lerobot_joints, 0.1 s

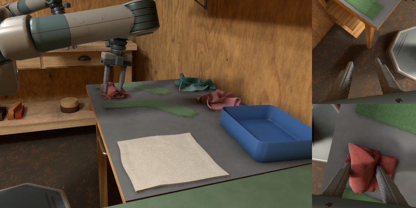R joints 102 22 -105 109 -74 77 -7, 503 -48 829, -15 1 -99, 99 -3 -15, 57. L joints 112 81 -88 134 109 -84 1, 421 335 970, 19 -29 -94, -82 -57 0, 48. Torso joints 567. Base. Camera 76 -1135 1203, 48 80 -35, 86 -51 3
{"right_j1.pos": 102.4, "right_j2.pos": 22.5, "right_j3.pos": -105.3, "right_j4.pos": 108.8, "right_j5.pos": -73.8, "right_j6.pos": 77.1, "right_j7.pos": -6.5, "right_grip.pos": 45, "left_j1.pos": 112.2, "left_j2.pos": 81.1, "left_j3.pos": -87.9, "left_j4.pos": 134.4, "left_j5.pos": 109.5, "left_j6.pos": -84.2, "left_j7.pos": 0.7, "left_grip.pos": 38, "t1.pos": 567.2, "forward.pos": 0.0, "left.pos": 0.0, "turn_left.pos": 0.0}

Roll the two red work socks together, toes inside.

{"right_j1.pos": 102.0, "right_j2.pos": 22.3, "right_j3.pos": -105.3, "right_j4.pos": 107.6, "right_j5.pos": -72.8, "right_j6.pos": 77.8, "right_j7.pos": -7.6, "right_grip.pos": 39, "left_j1.pos": 112.2, "left_j2.pos": 81.1, "left_j3.pos": -87.9, "left_j4.pos": 134.4, "left_j5.pos": 109.5, "left_j6.pos": -84.2, "left_j7.pos": 0.7, "left_grip.pos": 38, "t1.pos": 567.1, "forward.pos": 0.1, "left.pos": 0.1, "turn_left.pos": 0.0}
